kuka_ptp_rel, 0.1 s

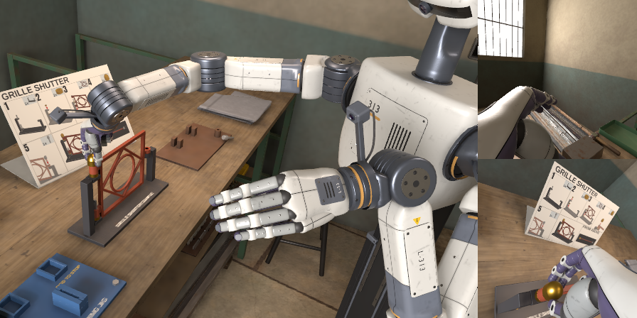R joints 79 43 -80 71 47 -105 111, 639 -411 235, 0 0 -100, 4 -100 0, 18, tips 9 28 123, 24 62 125, 6 61 124, -10 40 61, -21 40 55. L joints 38 20 -13 135 18 -87 65, 552 127 471, 57 -58 -58, -82 -38 -42, 96, tips 15 12 123, 21 -106 124, 4 -106 125, -13 -107 122, -28 -104 102. Torso joints 845. Camera 818 504 811, -48 -72 -51, -87 48 14

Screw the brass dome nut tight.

R: PTP_REL {A1 0.02, A2 -1.24, A3 0.47, A4 -2.24, A5 0.12, A6 -1.43, A7 1.74}
R: GRIP(2.9)
R: SET_thumb({thumb_x 0.8, thumb_y 1.4, thumb_z -0.7})
R: SET_middle({middle_x 0.0, middle_y -1.2, middle_z -0.3})
R: SET_little({little_x -0.4, little_y 0.1, little_z -1.5})
